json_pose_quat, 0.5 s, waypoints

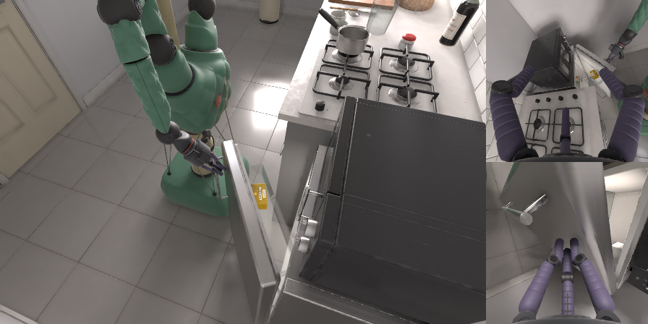R 328 -387 813, 61 17 -77, 60 53 60, 13. L 469 71 1374, 21 -89 -41, -97 -23 0, 102. Camera 612 -913 1613, -22 58 -79, 94 34 -1
{"right": {"position": [0.328, -0.387, 0.813], "rotation": [0.248, 0.427, 0.839, 0.229], "gripper": 0.013}, "left": {"position": [0.469, 0.071, 1.374], "rotation": [0.339, 0.659, -0.519, 0.426], "gripper": 0.102}}

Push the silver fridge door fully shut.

{"right": {"position": [0.462, -0.310, 0.813], "rotation": [0.250, 0.431, 0.835, 0.232], "gripper": 0.014}, "left": {"rotation": [0.339, 0.658, -0.519, 0.427]}}
